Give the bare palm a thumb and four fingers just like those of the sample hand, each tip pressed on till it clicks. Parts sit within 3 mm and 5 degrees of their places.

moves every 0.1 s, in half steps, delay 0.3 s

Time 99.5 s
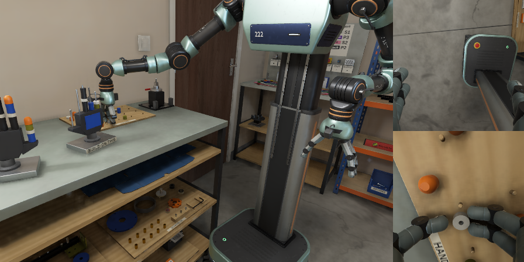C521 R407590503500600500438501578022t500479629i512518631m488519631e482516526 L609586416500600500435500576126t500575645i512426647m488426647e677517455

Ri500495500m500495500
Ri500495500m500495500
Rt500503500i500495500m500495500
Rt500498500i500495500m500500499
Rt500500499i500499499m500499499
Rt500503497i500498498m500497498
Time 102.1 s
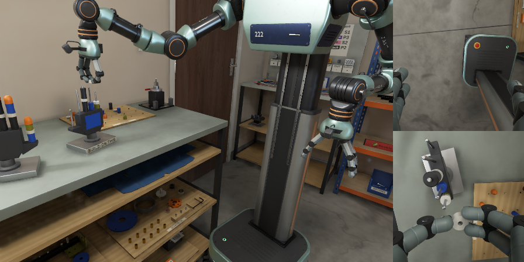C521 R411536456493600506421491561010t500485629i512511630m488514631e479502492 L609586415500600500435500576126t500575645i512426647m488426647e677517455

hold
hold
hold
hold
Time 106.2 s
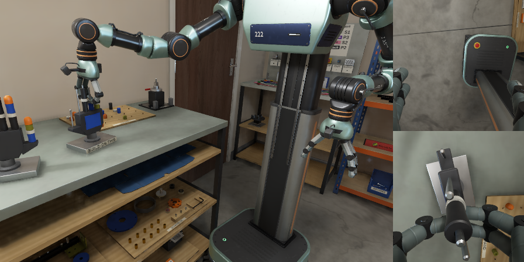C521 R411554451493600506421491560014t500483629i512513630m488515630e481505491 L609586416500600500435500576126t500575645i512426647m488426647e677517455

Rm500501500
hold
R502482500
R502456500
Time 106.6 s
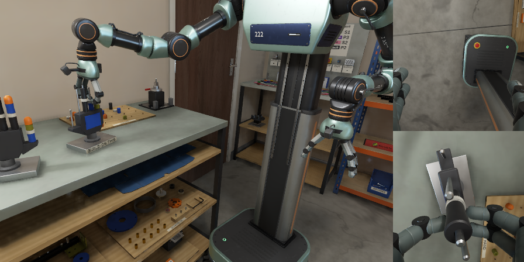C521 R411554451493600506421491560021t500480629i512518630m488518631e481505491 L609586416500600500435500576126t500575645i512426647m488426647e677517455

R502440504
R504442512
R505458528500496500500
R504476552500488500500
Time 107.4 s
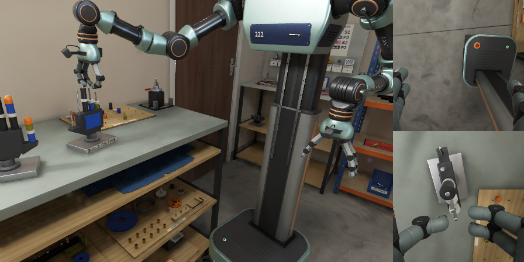C521 R411541458492600505418491556022t500480629i512519630m488519631e480508498 L610586415500600500435500576126t500575645i512426647m488426647e677516455

R494526606500474500500
R496530608500476500500
R496528604500478500500
R496528604500480500500
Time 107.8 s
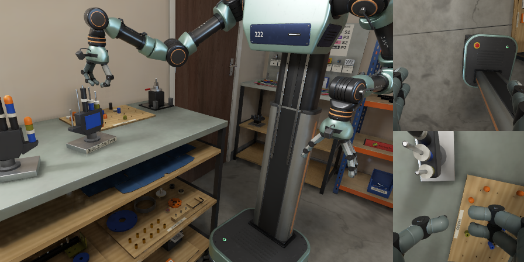C521 R410545480492600503408491538022t500480629i512519630m488519631e480514519 L609586416500600500435500576126t500575645i512426647m488426647e677517455

R498528606500482500500
R498528606500482500500
R498528608500482500500
R500526604500484500500
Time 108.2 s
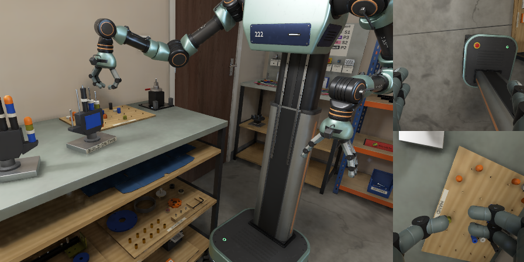C521 R409551499491600502404491525022t500480629i512519630m488519631e481514535 L609586416500600500435500576126t500575645i512426647m488426647e677517455

R500526606500486500500
R498526604500486500500
R498526606500486500500
R498526600500488500500
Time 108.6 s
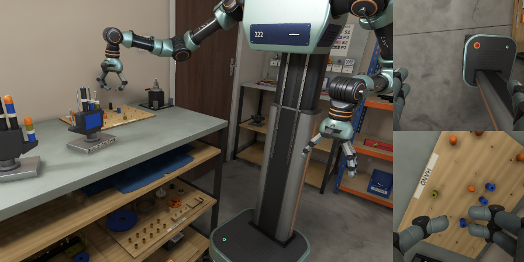C521 R408558524491600501401491511022t500480629i512519630m488519631e485506560 L609586416500600500435500576126t500575645i512426647m488426647e677517455

R499522586500492502500
R499518572
R500510550500498500500
R501502522
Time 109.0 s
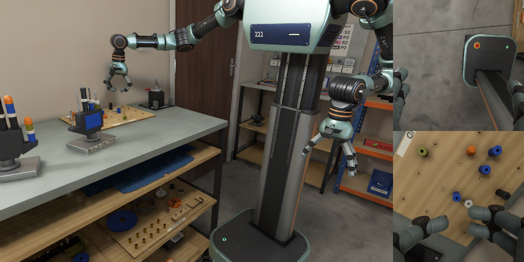C521 R407564546491600500400491502022t500480629i512519630m488519631e488497572 L609586416500600500435500576126t500575645i512426647m488426647e677517455

R502498504
hold
hold
hold
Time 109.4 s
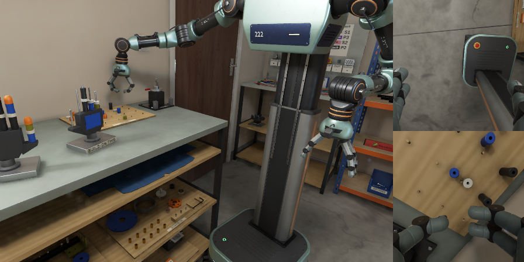C521 R407567555491600500400491500022t500480629i512519630m488519631e488494574 L609586416500600500435501576126t500575645i512426647m488426647e677517455

hold
R502496496
hold
hold
R504498498
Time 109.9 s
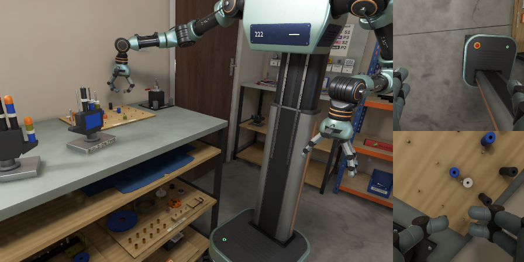C521 R407567555491600500400491500022t500480629i512519630m488519631e488494574 L609586416500600500435501576126t500575645i512426647m488426647e677517455

hold
B501500500
B508501500
B522504500
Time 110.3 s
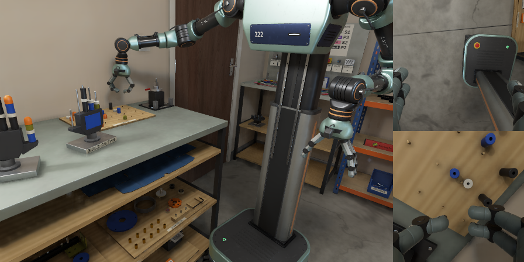C521 R407567554491600500400491500022t500480629i512519630m488519631e488494574 L609586416500600500435501576126t500575645i512426647m488426647e677517455

B538506500
B551508500
R491502486 B557509500
B557509500
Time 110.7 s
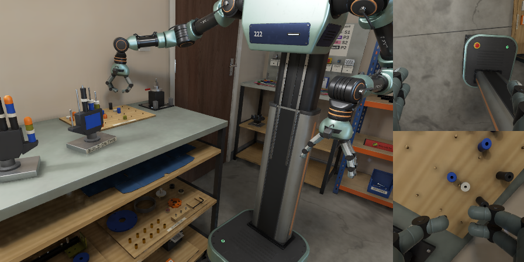C521 R403566550490600499400490500022t500480629i512519630m488519631e483494568 L605585411500600499435501576126t500575645i512426647m488426647e672517449

B553508500
B543506500
B531505500
B514502500
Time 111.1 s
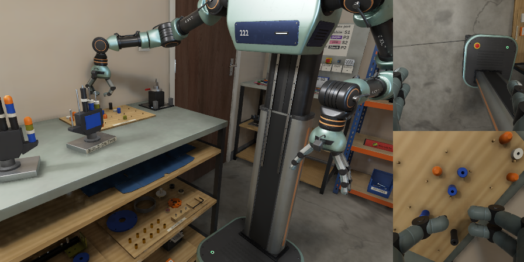C521 R385567529491600500400491500022t500480629i512519630m488519631e467495549 L588586390501600500435500576126t500575645i512426647m488426647e657517431

hold
hold
hold
hold
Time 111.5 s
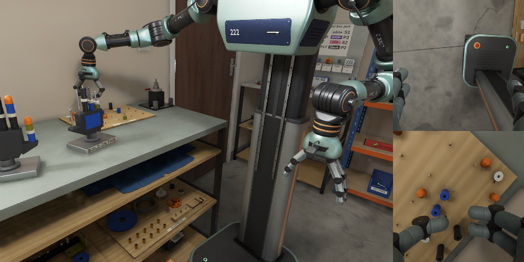C521 R380567523491600500400491500022t500480629i512519630m488519631e462494543 L583586384501600500435500576126t500575645i512426647m488426647e651516425

hold
hold
hold
hold
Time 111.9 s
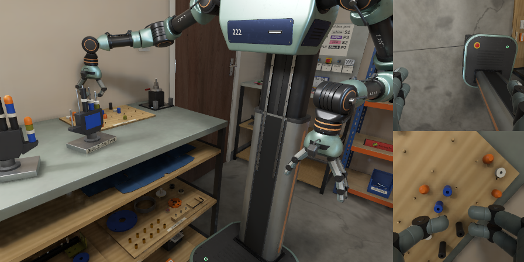C521 R381567524491600500400491500022t500480629i512519630m488519631e462495543 L584586385500600500435501576126t500575645i512426647m488426647e651517425

R503508528500496500500
R502520554500490500500
R499526570500488500500
R499526570500488502500
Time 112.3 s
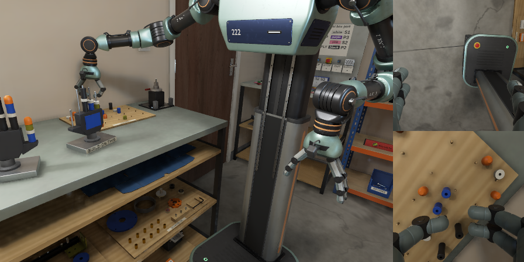C521 R381567525491600500400491499022t500480629i512519630m488519631e462494543 L583586385500600500435501576126t500575645i512426647m488426647e651517425

R500524560500490502500
R502516548502492500500
R503508524500496500500
hold
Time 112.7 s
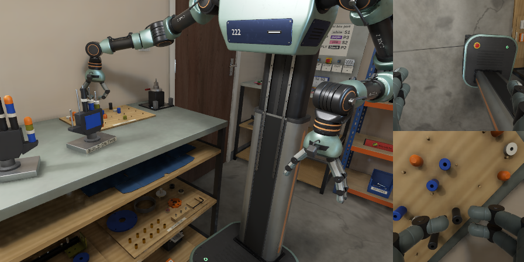C521 R380573540491600499401491491022t500480629i512519630m488519631e463494544 L583586385500600500435501576126t500575645i512426647m488426647e651517425

R502498500
hold
R500500500
R500516500502496500500
R500534500502492500500
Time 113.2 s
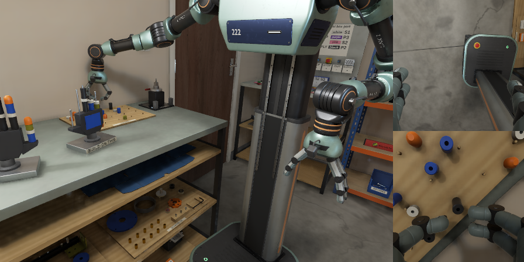C521 R380575543491600498401491489022t500480629i512519630m488519631e462495543 L583586385500600500435501576126t500575645i512426647m488426647e651517424

R500542498
R500536498
R500526498
R502516500
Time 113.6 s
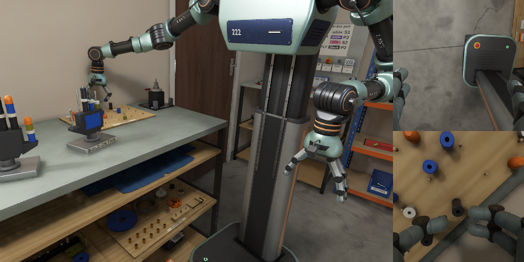C521 R380580543491600499401491486022t500480629i512519630m488519631e461500539 L583586385500600500435501576126t500575645i512426647m488426647e651517424

hold
hold
R502498498
hold
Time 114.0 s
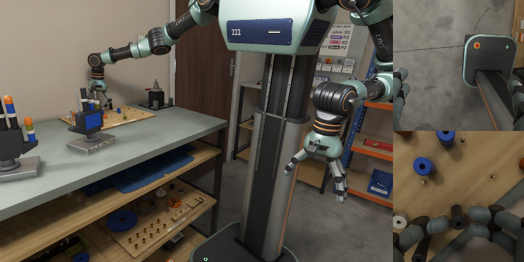C521 R380585543491600499401491486022t500480629i512519630m488519631e461502535 L583586385500600500435501576126t500575645i512426647m488426647e651517424

Rt500505500i500496500m500496500
Ri500495500m500495500
Rt500505500m500495500
Ri500495500m500495500
Rt500502500i500495500m500495500
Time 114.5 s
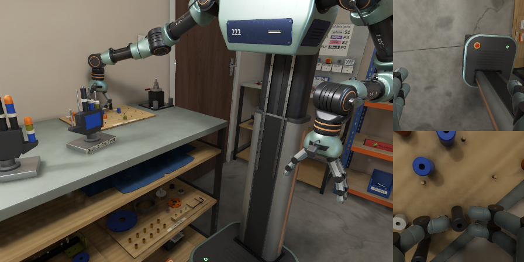C521 R380585543491600499401491486016t500483629i512516630m488516631e461502535 L583586385500600500435501576126t500575645i512426647m488426647e651517424

Rt500498500i500495500m500499500
Rt500500499i500500499m500499499
Rt500504497i500499498m500497498
Rt500507496i500498498m500496497
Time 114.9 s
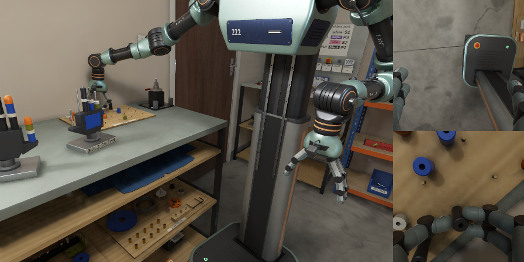C521 R380585543491600499401491486010t500485630i512512631m488512631e461502535 L583586385500600500435501576126t500575645i512426647m488426647e651517424

Rt500505498i500498499m500497498
Rt500504499i500497499m500496499
Ri500496499
R502494498t500505498m500495498
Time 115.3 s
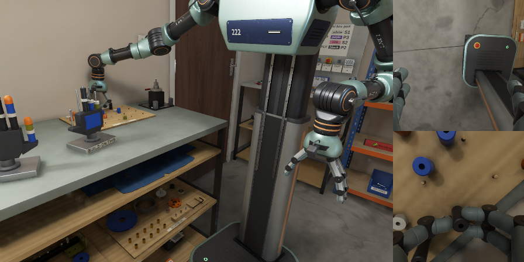C521 R380585543491600499401491486008t500486628i512512630m488512630e461503535 L583586385500600500435501576126t500575645i512426647m488426647e651517424

R502480498
R504464492t500506497i500495498
R509458476500510502500m500495497
R518462459500522500500m500494497
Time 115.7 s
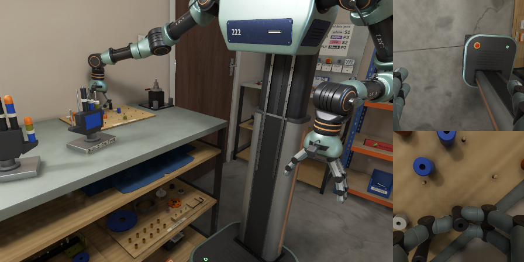C521 R380584543491600499401491486008t500486629i512511630m488511631e461502537 L583586385500600500435501576126t500575645i512426647m488426647e651517425

R524468445498530500500
R529470437498534500500
R533474429500534500500i500495497
R535474423500536500500
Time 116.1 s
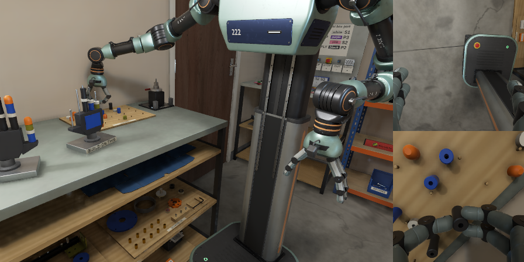C521 R383577535490600500400490499008t500486629i512511630m488511631e464496544 L583586385500600500435501576126t500575645i512426647m488426647e651517424

R539476417498536500500t500507497i500494497
R541476414498536498500t500507496
R544476408498536498500
R544478408498534500500m500493497
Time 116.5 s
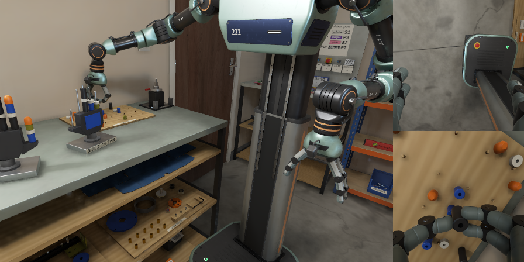C521 R390572520490599503403490524008t500486629i512511630m488511631e465490548 L583586385500600500435501576126t500575645i512426647m488426647e651517424

R548478406500530500500
R546478408500528500500
R544480412500524500500
R541480418500522500500
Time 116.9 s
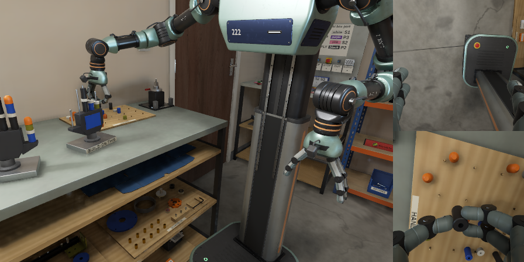C521 R399567501491600505412490546008t500486629i512511630m488511631e466497546 L583586385500600500435501576126t500575645i512426647m488426647e651517425

R535482429500514500500
R528486445500508500500
R517492471500504500500
hold
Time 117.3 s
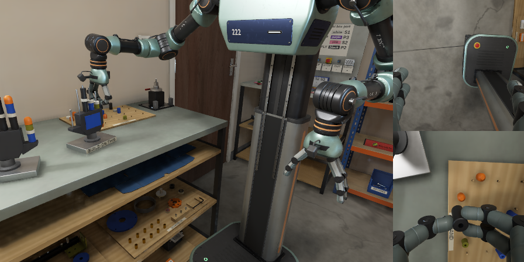C521 R406564485492600506420490559007t500486629i512511630m488511631e467508539 L583586385500600500435501576126t500575645i512426647m488426647e651517425

R502498500
hold
hold
hold
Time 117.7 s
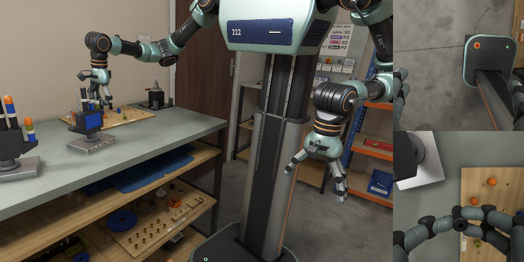C521 R409563480492599506421490561007t500486629i512511630m488511631e468514533 L583586385500600500435500576126t500575645i512426647m488426647e651517425

R502494500 L502496498
R502484500e500486500 L502486500e500486500
R502470500e500470498 L502470500e498470502
R502456500e500458498 L502458500e500458500
R502446500e496452502 L502448500e504454494
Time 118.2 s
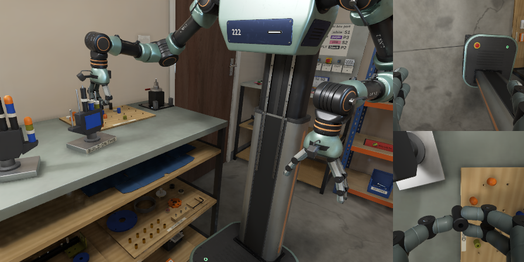C521 R409563480492600506421490560007t500486629i512511630m488511631e468514533 L583586385500600500435501576126t500575645i512426647m488426647e651517424

R502446500e496452502 L502448500e504456496
R502450500e498454502 L502452500e502456496
R502456498e500458500 L502456500e500458500
R502456500e500458498 L502458500e500458500
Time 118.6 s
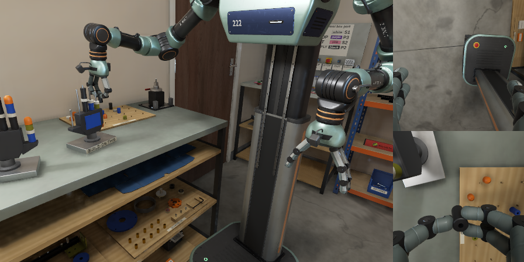C521 R409553480492600506421490560007t500486629i512511630m488511631e468503533 L583576385500600500435500576126t500575645i512426647m488426647e652506424

R502456500e500458500 L502458500e500458500
R502456500e500458500 L502458500e500458500
R502456500e500456500 L502456500e500458500
R502458500e500460500 L502460500e498460502
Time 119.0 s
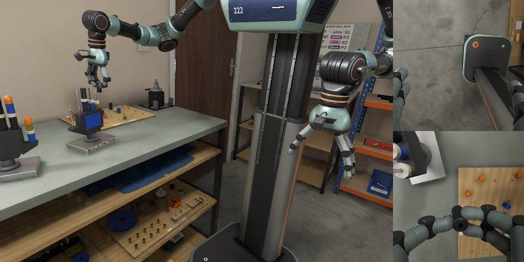C521 R409543480492600506421490560007t500486629i512511630m488511631e468494533 L583567385500600500435500576126t500575645i512426647m488426647e652498424

R502464500e502462498 L502466500e496462504
R502476500e504472496 L502476498e494466506
R502488500
L502498500
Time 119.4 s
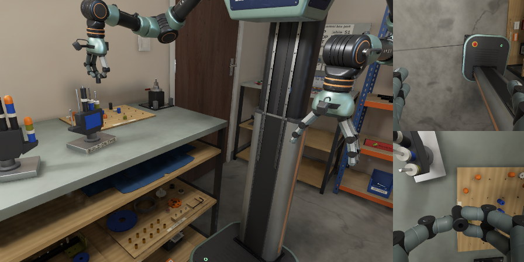C521 R409535480492600506421490560007t500486629i512511630m488511631e468486533 L583558385500600500435500576126t500575645i512426647m488426647e652489424

hold
hold
hold
B500500503
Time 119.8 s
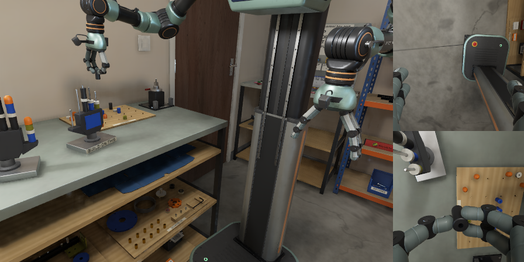C521 R409533480492600506421490560007t500486629i512511630m488511631e468484533 L583556385500600500435500576126t500575645i512426647m488426647e651487424

B503499514
B506498529
L500500498 B507498538
R498500496 B506498533
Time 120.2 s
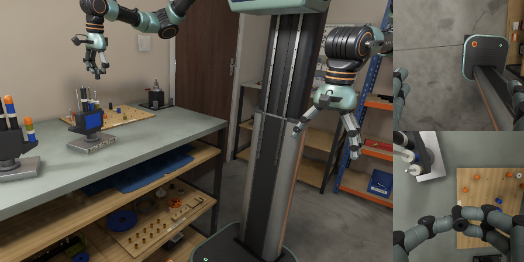C521 R408533478492600506420490559007t500486629i512511630m488511631e467484531 L584556385500600500434501575126t500575645i512426647m488426647e652487426

B504499519
hold
hold
hold
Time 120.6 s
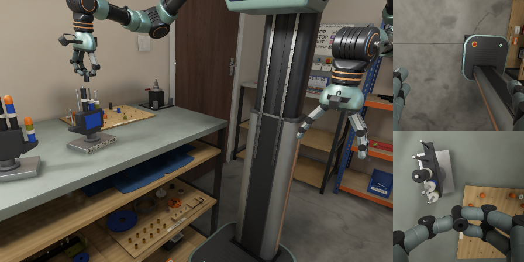C521 R404533461492600505415490552007t500486629i512511630m488511631e458484521 L588556385501600500427500569126t500575645i512426647m488426647e652487432

hold
hold
hold
R514490474500510500500
